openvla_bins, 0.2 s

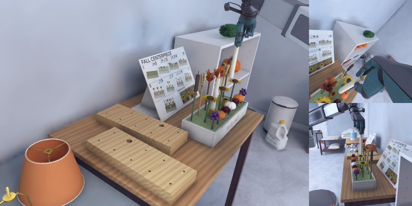R 366 -261 1123, -9 90 43, 33 -38 87, 11, tips 15 34 122, 24 62 122, 6 58 123, -8 31 74, -17 31 66. Base. Camera 579, 9 -90 -42

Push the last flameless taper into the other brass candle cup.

126 145 136 128 128 128 21 128 128 128 128 128 128 128 128 128 128 128 128 128 128 128 128 128 128
